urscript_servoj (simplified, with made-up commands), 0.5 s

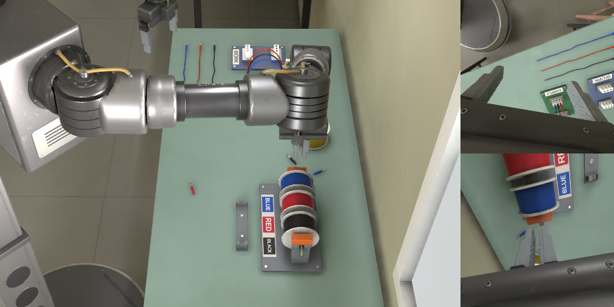R joints 86 43 -111 85 -67 -1 87, 544 -372 153, 1 -1 -100, -72 70 -1, 8. L joints 98 15 -112 96 -70 6 93, 523 122 241, 0 0 -100, 98 21 0, 100. Torso joints 855. Base. Camera -339 -1051 1358, 47 49 -74, 72 -69 0
right: servoj([1.5084, 0.7443, -1.9300, 1.4911, -1.1680, -0.0259, 1.5215])
right: rq_move(235)
left: servoj([1.7173, 0.2645, -1.9500, 1.6807, -1.2132, 0.1059, 1.6208])
left: rq_move(22)
set_torso([0.855])
set_base([0.000, 0.000, 0.0000])

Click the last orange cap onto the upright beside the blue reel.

right: servoj([1.5925, 0.7681, -1.9272, 1.5564, -1.2278, 0.0107, 1.5588])
right: rq_move(93)
left: servoj([1.7150, 0.2646, -1.9510, 1.6820, -1.2117, 0.1023, 1.6218])
set_torso([0.856])
set_base([0.000, 0.000, -0.0001])
